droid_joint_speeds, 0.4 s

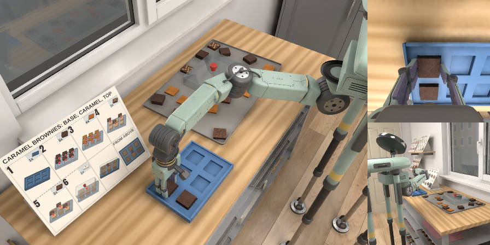R joints -21 103 -96 59 -76 92 -88, 638 508 37, 0 0 -100, -21 -98 0, 49. Torso joints 609. Base. Camera 340 1008 989, 29 -61 -74, -90 -43 0

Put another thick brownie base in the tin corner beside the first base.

[0.00, -0.01, 0.00, 0.00, 0.00, 0.00, 0.00, 0.46, 0.000, 0.000, 0.000, 0.000]
